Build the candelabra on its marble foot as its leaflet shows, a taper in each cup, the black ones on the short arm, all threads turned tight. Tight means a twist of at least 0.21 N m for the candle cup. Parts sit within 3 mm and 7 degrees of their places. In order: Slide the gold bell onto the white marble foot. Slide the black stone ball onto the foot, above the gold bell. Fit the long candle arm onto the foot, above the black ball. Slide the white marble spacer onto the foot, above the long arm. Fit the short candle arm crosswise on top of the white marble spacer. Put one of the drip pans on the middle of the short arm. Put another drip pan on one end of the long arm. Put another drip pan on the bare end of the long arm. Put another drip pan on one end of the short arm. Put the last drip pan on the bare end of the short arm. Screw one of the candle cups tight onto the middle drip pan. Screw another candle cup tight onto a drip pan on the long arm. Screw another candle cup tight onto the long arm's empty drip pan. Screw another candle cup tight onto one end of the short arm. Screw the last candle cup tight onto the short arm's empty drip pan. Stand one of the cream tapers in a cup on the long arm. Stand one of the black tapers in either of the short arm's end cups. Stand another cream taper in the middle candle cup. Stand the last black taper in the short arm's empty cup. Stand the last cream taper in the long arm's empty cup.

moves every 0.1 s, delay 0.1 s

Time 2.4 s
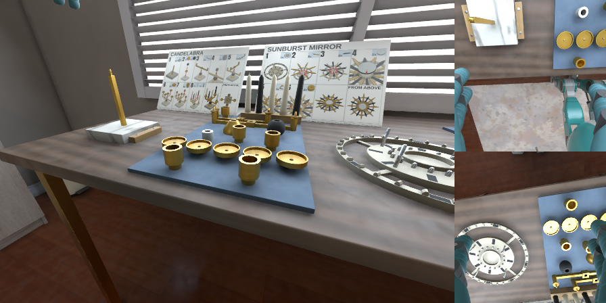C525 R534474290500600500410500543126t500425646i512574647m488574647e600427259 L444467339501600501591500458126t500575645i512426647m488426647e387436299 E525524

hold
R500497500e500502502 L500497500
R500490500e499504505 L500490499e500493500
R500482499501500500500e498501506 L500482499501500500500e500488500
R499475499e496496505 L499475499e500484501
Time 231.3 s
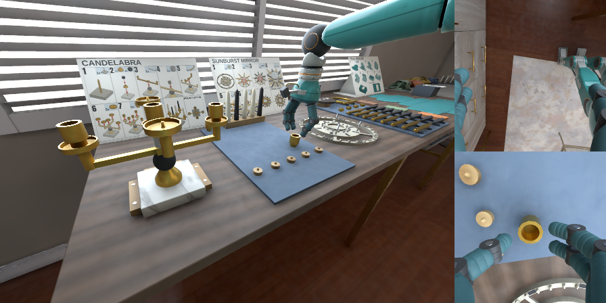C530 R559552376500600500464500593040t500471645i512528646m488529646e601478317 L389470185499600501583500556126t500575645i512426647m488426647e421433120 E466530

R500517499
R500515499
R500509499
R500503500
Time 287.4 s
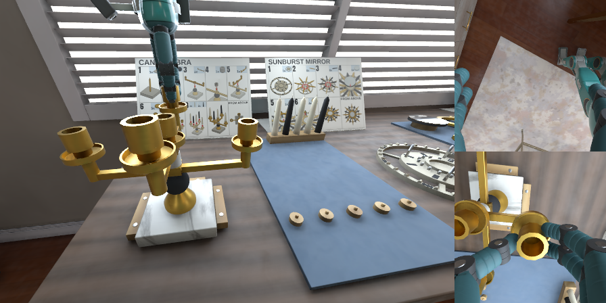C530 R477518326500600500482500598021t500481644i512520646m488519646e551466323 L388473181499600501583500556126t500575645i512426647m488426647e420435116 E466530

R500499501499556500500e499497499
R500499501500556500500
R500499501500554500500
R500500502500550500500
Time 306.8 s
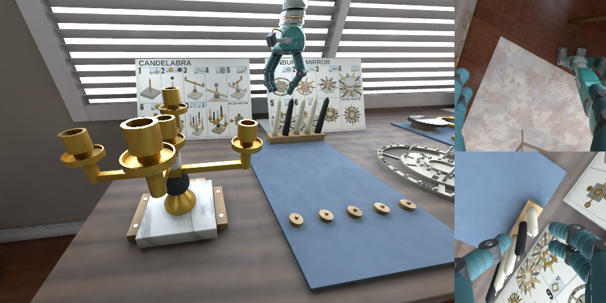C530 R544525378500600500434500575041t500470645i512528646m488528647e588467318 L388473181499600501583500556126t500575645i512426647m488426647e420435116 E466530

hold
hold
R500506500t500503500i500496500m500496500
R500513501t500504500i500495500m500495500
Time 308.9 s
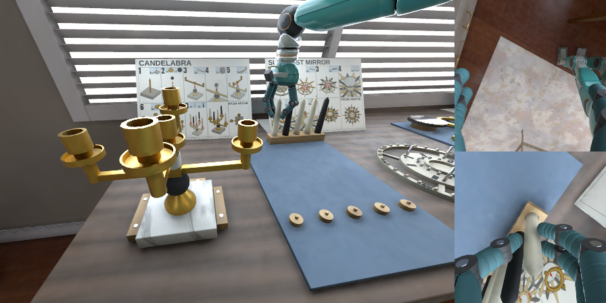C530 R545544379501600500433500574014t500483645i512515647m488515647e587475319 L388473181499600501583500556126t500575645i512426647m488426647e420435116 E466530

Rt500502500i500495500m500498500
Rt500499500i500495500m500500499
Rt500504499i500498499m500496499
Rt500511496i500494497m500492497
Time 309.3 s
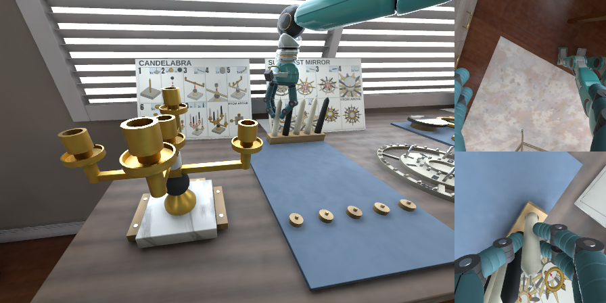C530 R545544379501600500433500574010t500484646i512511647m488513647e587475319 L388473181499600501583500556126t500575645i512426647m488426647e420435116 E466530

Rt500513494i500493496m500490496
R500499500t500512495
R500493500i500492497
R500486500m500490497
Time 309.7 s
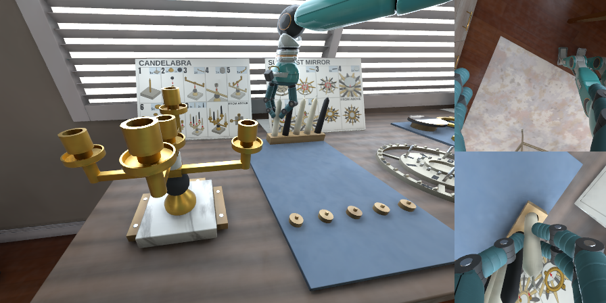C530 R545544379501600500433500574007t500487645i512510646m488512646e587475319 L388473181499600501583500556126t500575645i512426647m488426647e420435116 E466530

R500480500500499501500m500490496
R497476497500497501500
R487475486500494500500t500512495m500489496e505485499
R476476474500491500500i500491497
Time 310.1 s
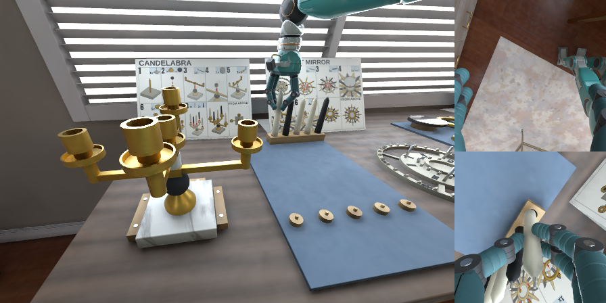C530 R544536378500600500431500572007t500487645i512510646m488511647e588472318 L388473181499600501583500556126t500575645i512426647m488426647e420435116 E466530

R471477466499489500500
R469475464500489500500t500513494i500491496m500488495
R469477464500489500500t500515493i500490495m500487494
R468477464499488500500m500486494
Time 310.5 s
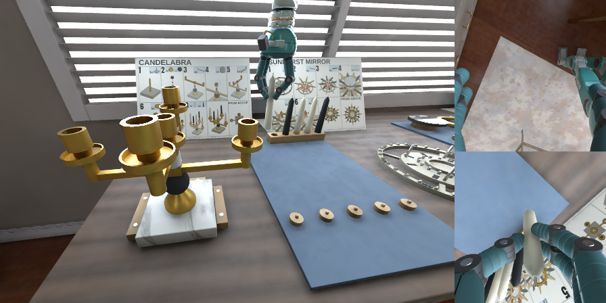C530 R532526365500600501421500561006t500487645i512509647m488511647e590466318 L388473181499600501583500556126t500575645i512426647m488426647e420435116 E466530

R468477464499488500500
R468477465499489500500e486491504
R468477465499489500500
R468477464500489500500
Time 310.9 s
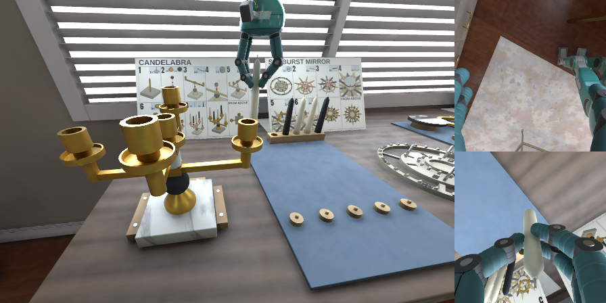C530 R518515350500600501412500547006t500487645i512509646m488511647e586463319 L388473181499600501583500556126t500575645i512426647m488426647e420435116 E466530

R469478464499488500500
R468477464499488500500
R468477465500489500500
R468477465500489500500
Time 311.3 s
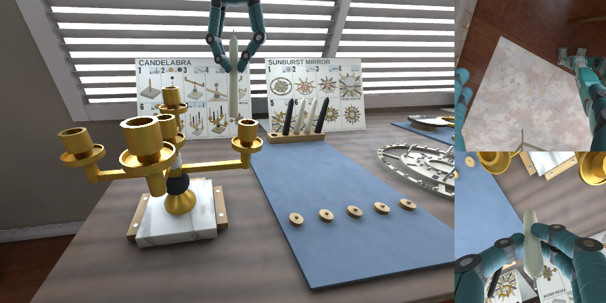C530 R504506334500600500405500530006t500487645i512509646m488511647e576461321 L388473181499600501583500556126t500575645i512426647m488426647e420435116 E466530

R469477464499489500500e468487502
R468477465499489500500e468478499
R465478466500488500500e464478497
R463481468500488500500e461480495
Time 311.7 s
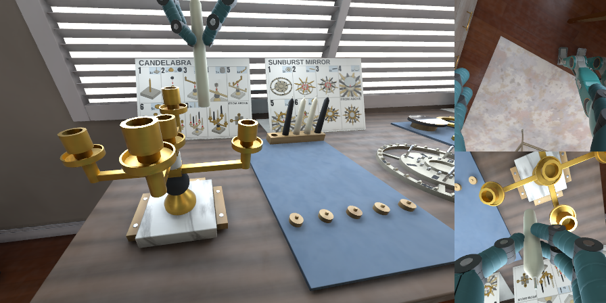C530 R490496319500600500401500514006t500487645i512509646m488511647e562455322 L388473181499600501583500556126t500575645i512426647m488426647e420435116 E466530

R458485472500488500500e457481492
R454489478500488500500e453487490
R451494483499488501500e451495488
R450499487499488501500e451499486
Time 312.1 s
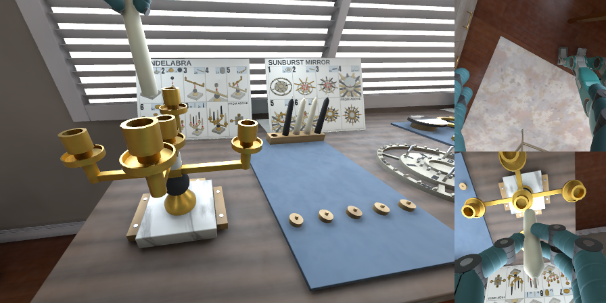C530 R472489307500600500400500496006t500487645i512509646m488511647e543447319 L388473181499600501583500556126t500575645i512426647m488426647e419435116 E466530

R453504490500488501500
R459510492501489500500
R474513496501491501500
R490515499500494501500
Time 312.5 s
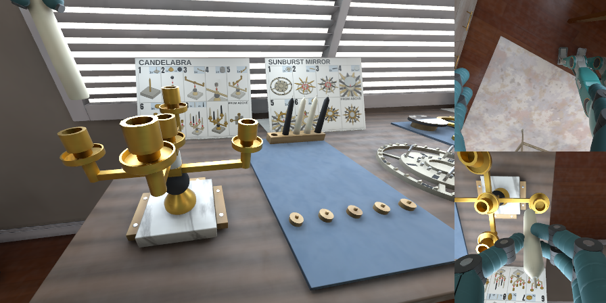C530 R452490302501600499402500478006t500487645i512509646m488511647e523447312 L388473181499600501583500556126t500575645i512426647m488426647e420435116 E466530

R499510501
hold
hold
hold
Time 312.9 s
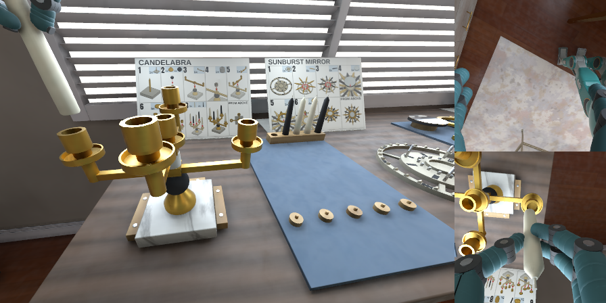C530 R449494302500600499404500473006t500487645i512509646m488511647e521450312 L388473181499600501583500556126t500575645i512426647m488426647e420435116 E466530

R500502498500500501500
R500504496500500502500
R500505496
R500505497500500501500
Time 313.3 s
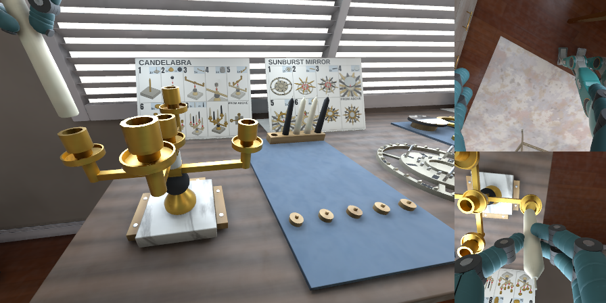C530 R449495301498600500404498473006t500487645i512509646m488511647e522451312 L388473181499600501583500556126t500575645i512426647m488426647e420435116 E466530

R500506498500500501500
R500506499
R500506499
R500507499
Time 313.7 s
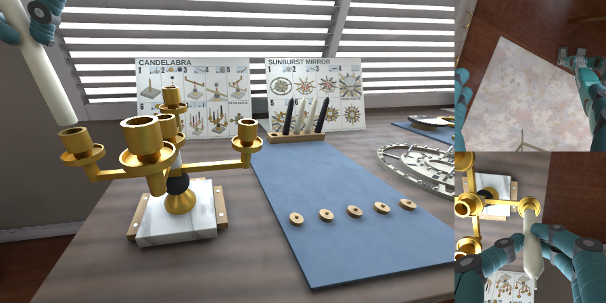C530 R449498300497600500404497473006t500487645i512509646m488511647e523452313 L388473181499600501583500556126t500575645i512426647m488426647e420435116 E466530

R500508500
R500509500
R500510500
R500512500
